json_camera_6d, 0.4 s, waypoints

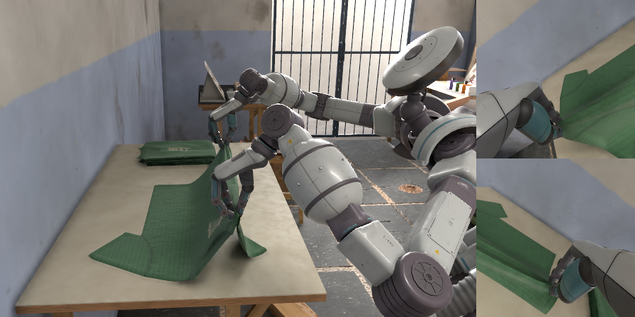R -59 -62 1720, -1 95 31, -100 1 -7, 0, tips 21 44 154, 30 64 155, 6 64 154. L -14 127 1139, 0 95 30, 100 -2 8, 0, tips 21 -42 154, 30 -62 155, 6 -64 155. Base. Camera 658, 1 -95 -31
{"right": {"position": [-0.059, -0.062, 1.720], "rotation": [0.069, 0.311, -0.948, -0.998, 0.015, -0.067], "gripper": 0.000, "thumb": [0.021, 0.044, 0.154], "index": [0.030, 0.064, 0.155], "middle": [0.006, 0.064, 0.154]}, "left": {"position": [-0.014, 0.127, 1.139], "rotation": [-0.077, -0.301, 0.951, 0.997, -0.019, 0.075], "gripper": 0.000, "thumb": [0.021, -0.042, 0.154], "index": [0.030, -0.062, 0.155], "middle": [0.006, -0.064, 0.155]}, "base": [0.000, 0.000, 0.000]}

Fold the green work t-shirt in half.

{"right": {"position": [-0.047, -0.111, 1.705], "rotation": [0.073, 0.310, -0.948, -0.997, 0.002, -0.076], "gripper": 0.000, "thumb": [0.025, 0.078, 0.140], "index": [0.028, 0.041, 0.145], "middle": [0.007, 0.056, 0.149]}, "left": {"position": [-0.001, 0.078, 1.123], "rotation": [-0.078, -0.308, 0.948, 0.997, -0.006, 0.080], "gripper": 0.000, "thumb": [0.025, -0.077, 0.140], "index": [0.028, -0.040, 0.145], "middle": [0.007, -0.053, 0.149]}, "base": [0.000, 0.000, 0.000]}
